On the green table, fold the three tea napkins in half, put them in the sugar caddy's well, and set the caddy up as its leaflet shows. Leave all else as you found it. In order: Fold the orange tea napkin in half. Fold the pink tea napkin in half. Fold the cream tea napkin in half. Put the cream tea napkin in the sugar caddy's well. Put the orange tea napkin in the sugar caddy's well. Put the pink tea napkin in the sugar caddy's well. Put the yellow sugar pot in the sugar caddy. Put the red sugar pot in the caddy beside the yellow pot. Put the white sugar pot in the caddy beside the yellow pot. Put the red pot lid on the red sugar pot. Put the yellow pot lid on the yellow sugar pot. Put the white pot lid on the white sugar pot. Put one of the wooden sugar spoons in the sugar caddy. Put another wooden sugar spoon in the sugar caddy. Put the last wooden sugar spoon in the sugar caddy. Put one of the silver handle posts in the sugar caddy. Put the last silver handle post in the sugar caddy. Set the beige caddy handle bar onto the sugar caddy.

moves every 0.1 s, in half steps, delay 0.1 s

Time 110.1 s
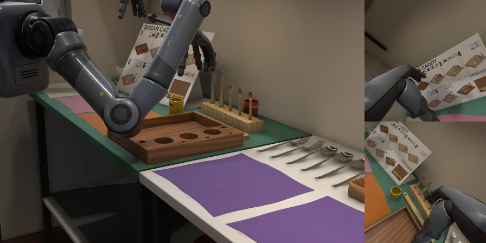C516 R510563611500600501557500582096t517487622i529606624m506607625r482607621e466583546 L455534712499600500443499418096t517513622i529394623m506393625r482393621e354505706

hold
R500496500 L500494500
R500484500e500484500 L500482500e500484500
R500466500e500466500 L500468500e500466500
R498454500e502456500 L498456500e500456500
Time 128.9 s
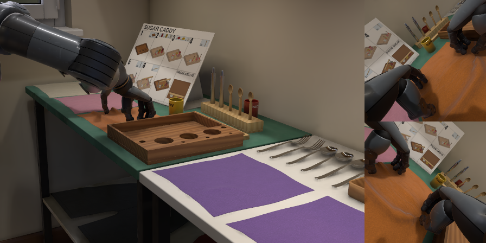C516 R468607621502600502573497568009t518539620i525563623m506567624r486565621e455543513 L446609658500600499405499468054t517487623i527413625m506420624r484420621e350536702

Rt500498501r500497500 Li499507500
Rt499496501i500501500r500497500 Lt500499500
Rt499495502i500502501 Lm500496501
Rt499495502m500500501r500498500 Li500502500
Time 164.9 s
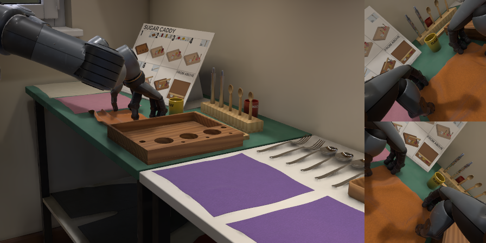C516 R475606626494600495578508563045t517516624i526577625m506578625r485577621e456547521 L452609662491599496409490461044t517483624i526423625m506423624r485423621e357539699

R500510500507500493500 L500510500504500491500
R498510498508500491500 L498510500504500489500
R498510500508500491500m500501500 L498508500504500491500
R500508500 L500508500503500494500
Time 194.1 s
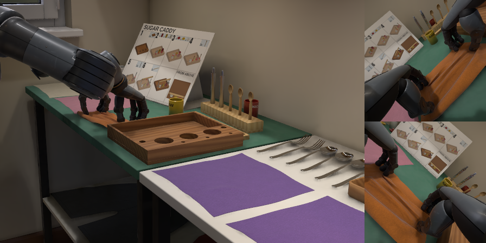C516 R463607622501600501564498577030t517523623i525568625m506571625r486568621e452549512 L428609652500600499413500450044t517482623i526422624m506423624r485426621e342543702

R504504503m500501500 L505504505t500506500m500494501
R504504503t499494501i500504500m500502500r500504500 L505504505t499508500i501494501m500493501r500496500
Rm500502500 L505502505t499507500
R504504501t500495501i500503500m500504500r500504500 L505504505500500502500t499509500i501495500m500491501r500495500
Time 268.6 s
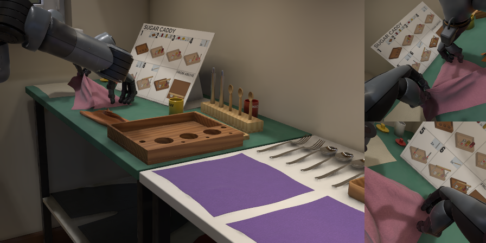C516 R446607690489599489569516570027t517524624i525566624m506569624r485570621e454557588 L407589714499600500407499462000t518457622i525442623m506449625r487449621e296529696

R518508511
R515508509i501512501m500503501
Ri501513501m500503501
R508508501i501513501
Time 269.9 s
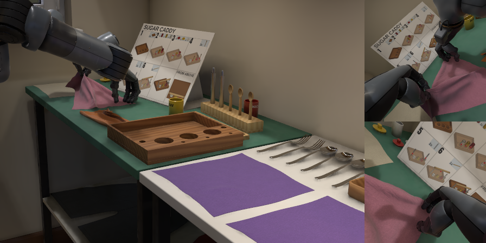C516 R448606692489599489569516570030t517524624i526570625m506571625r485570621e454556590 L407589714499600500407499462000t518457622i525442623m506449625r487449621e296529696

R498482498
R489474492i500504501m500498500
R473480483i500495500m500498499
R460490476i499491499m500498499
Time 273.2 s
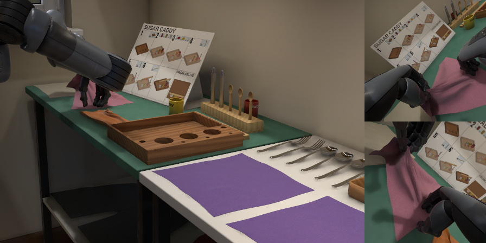C516 R423607677488599488570517570030t517524624i526571625m506571625r485570621e453562584 L408590714499600500407499462000t518457622i525442623m506449625r487449621e296529696

hold
R502504500
R504504501
R509504504
R515502507
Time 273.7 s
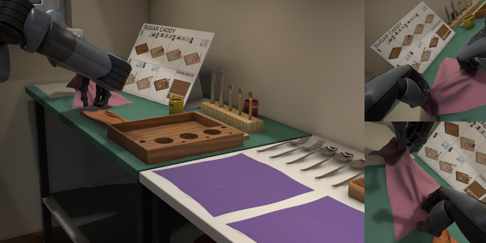C516 R423607678488599488570517570029t517524624i525569625m506570625r485570621e453562584 L407590714499600500407499462000t518457622i525442623m506449625r487449621e296529696

R519504510
R521504510i500504501
R523504510
R523506510i501506501
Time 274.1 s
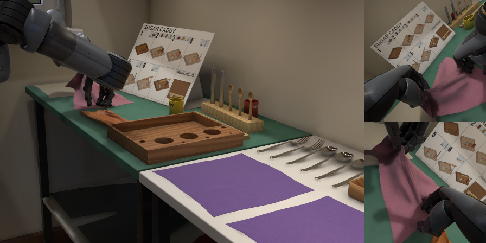C516 R426607679488598488570517570028t517524624i525567624m506569624r485570621e453561585 L407590714499600500407499462000t518457622i525442623m506449625r487449621e296529696

R522506512i501507501
R523506510m500502501
R523506510i501508501m500503501
R523508510i501509501
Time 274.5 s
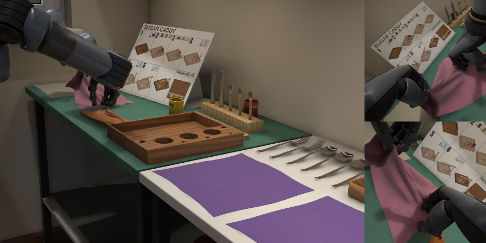C516 R431607682488599488569517570027t517524624i525567624m506569624r485570621e454560585 L407590714499600500407499462000t518457622i525442623m506449625r487449621e296529696

R519508508i501509501
R515506505i501510502m500504501
R511506504i501510502
hold
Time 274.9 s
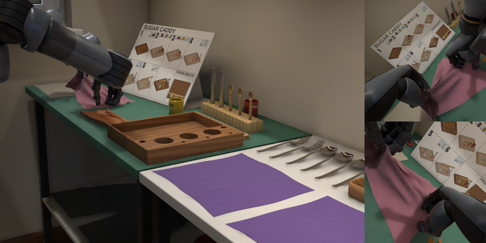C516 R433607683488599488569517570028t517524624i525568624m506569624r485570621e454560585 L407590714499600500407499462000t518457622i525442623m506449625r487449621e296529696

Ri501510502m500503501
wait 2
R506504501i501510501
R506498501
R504490501t500499500i501510501
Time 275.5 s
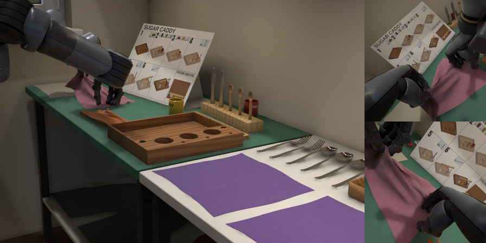C516 R434606683488599488570517570031t517524624i526572625m506572625r485570621e454560586 L407590714499600500407499462000t518457622i525442623m506449625r487449621e296529696

R502478500500502500500r500501500
R502478500503502496500t500496500i500503500m500501500r500503500
R502488502505502495500t500498500i500495499m500500499r500502500
R504496503505502495500t500495500i500497499m500503499r500505500
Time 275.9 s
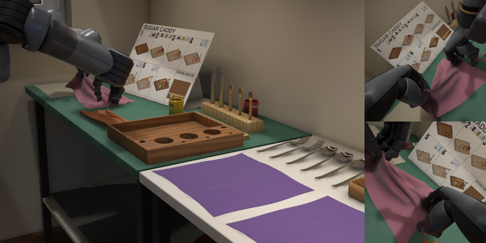C516 R435603684489599489571515569038t517522624i527580626m506573625r485572621e454559586 L408590714499600500407499462000t518457622i525442623m506449625r487449621e296529696

R505500505505502495500t500499500i500495499m500501500r500501500
R505500505505502493500t500494500i500503500m500506500r499506500
R504500503505502493500t500499500i500499500m500501500r500501500
R502500502507502493500t500494500i500505500m500505500r500505500
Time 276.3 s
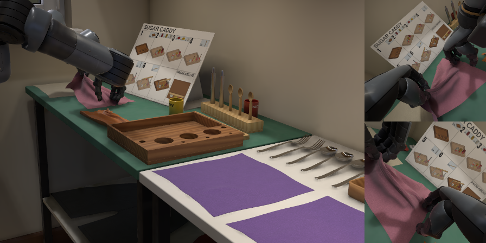C516 R436603685494600493572509569043t517518624i526577625m506577625r485577621e454559586 L408590714499600500407499462000t518457622i525442623m506449625r487449621e296529696

R504500503507502493500t500499500i500501500m500501500r500501500
R503500505505500495500t500495500i500505500m500505500r500505500
R503502505505500495500t500499500i500501500m500502500r500502500
R504510503505502495500t500495500i500505500m500505500r500505500
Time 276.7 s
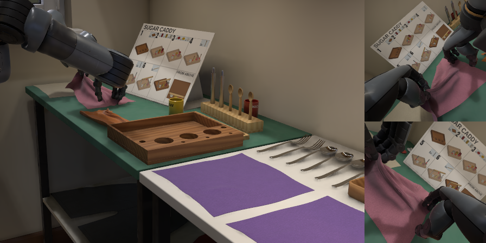C516 R437603686498600497573503568050t517514624i527580625m506580625r484580621e454559585 L408590714499600500407499462000t518457622i525442623m506449625r487449621e296529696

R502522500t500495500i500505500m500504500r500504500
R500526500
R500522500r500502500
R500512500
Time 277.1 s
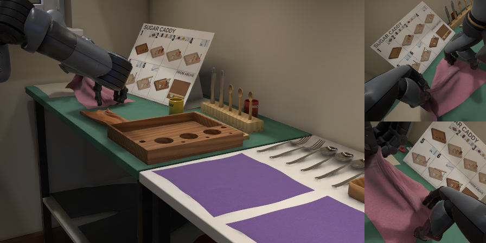C516 R437607686500600499574500568059t517509624i527585625m506585625r484584621e454561585 L408590714499600500407499462000t518457622i525442623m506449625r487449621e296529696

hold
R500504498500500500500
hold
R500504500
Rm500501501
R500506500
Rt500499500
hold
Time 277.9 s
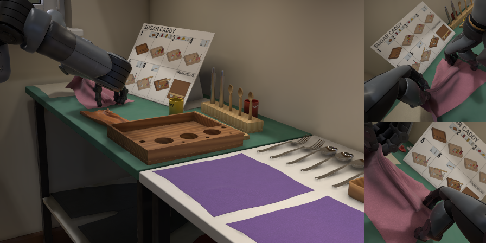C516 R437607686501600500574499567059t517509624i527585625m506584625r484585621e453562584 L408590714499600500407499462000t518457622i525442623m506449625r487449621e296529696

Rm500502501
hold
hold
Rm500503500
Rt500499499
R500508498
hold
Rm500503501
Rt500500501i500499500
R500506500m500503501
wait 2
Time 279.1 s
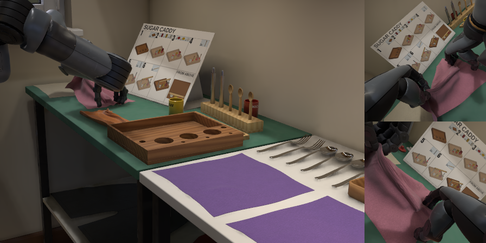C516 R437608686501600500574499567060t517508624i527585625m506585624r484585621e453562584 L407590714499600500407499462000t518457622i525442623m506449625r487449621e296529696

R500508500500500500500m500504501
hold
Rm500502501r500499500
R502506500t501504500i500495500m500496500r500495500
Rm500495500
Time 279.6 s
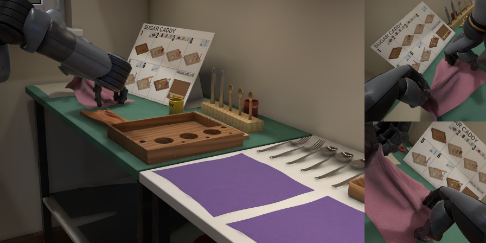C516 R437607686501600500574499567060t516508624i527584625m506585625r484585621e453562584 L407590714499600500407499462000t518457622i525442623m506449625r487449621e296529696

R504508503i500495500m500495500r500495500
R504508503i500495500m500495500r500495500
R504508503t501500500i500495500m500495500r500495500
R504506503i500495500m500495500r500495500
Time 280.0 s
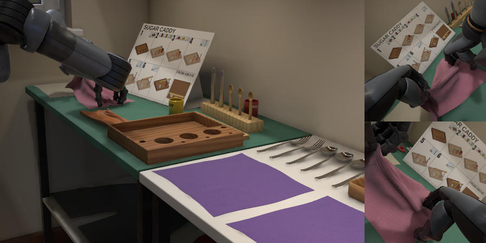C516 R438607687501600500574499567055t517508624i526578625m506582625r485578621e453562585 L407590714499600500407499462000t518457622i525442623m506449625r487449621e296529696

R504506503i500495500m500495500r500495500
R504508503t500501500i499494500m500495500r500495500
Ri499494500m500495500r500495500
R502508500t500501500i499494500m500495500r500495500
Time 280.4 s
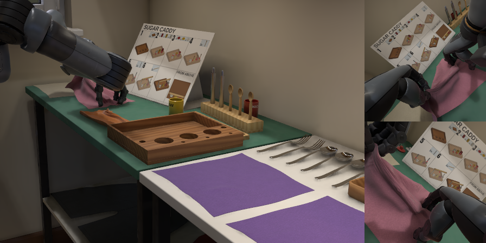C516 R439607688501600500574499567052t517506624i526574625m506576625r485572621e453561585 L407590714499600500407499462000t518457622i525442623m506449625r487449621e296529696

R504508501i499493500m500495500r500495500
R504508501i499493499m500495500r500495500
R502508500i499492499m500495500r500495500
R502508500i500495499m500495500r500495500
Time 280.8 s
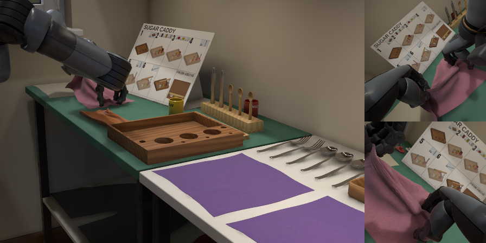C516 R439607688501600501574498567047t517507624i526570625m506570625r486565621e453561585 L407590714499600500407499462000t518457622i525442623m506449625r487449621e296529696

R502508500i500498500m500495500r500495500
R502508498m500495500r500495500
R504508501m500494500r500495500
Rm500494500r500495500
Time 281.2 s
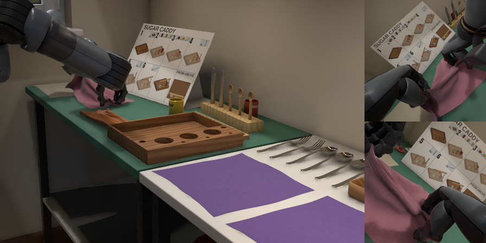C516 R440607689501600501574498568043t517507624i525567625m506566625r486559621e453561586 L407590714499600500407499462000t518457622i525442623m506449625r487449621e296529696

R504510501m500494500r500495500
R504510501t500513500i500494499m500497499r500502500
Rt502530496i499486496m500494497r500503500
R502508498t503544489i498478492m500489495r500502500
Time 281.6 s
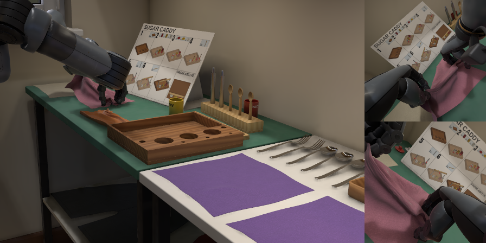C516 R440607690501600500574499568037t516509624i525564625m506561625r487556621e453561586 L407590714499600500407499462000t518457622i525442623m506449625r487449621e296529696

R508508501t504545486i498479491m500488495r500497500
Rt503528489i499485495m500488497r501493500
Rt503522491i499485495m500490498r501493500
Rt503523490i499483494m500491498r501494500
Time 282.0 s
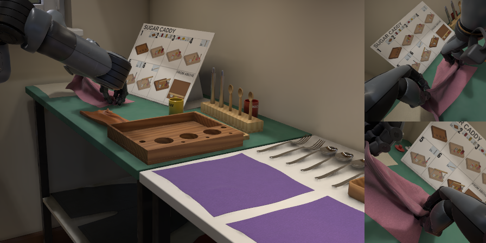C516 R441608690501600500574500568000t517536620i524551622m506550621r487553621e453561586 L408590714499600500407499462000t518457622i525442623m506449625r487449621e296529696

R500506500t504526488i498481492m500490497r500495500
Rt504528487i498480491m500489496
Rt504530487i498479491m500488496
Rt504531485i498478490m500489495
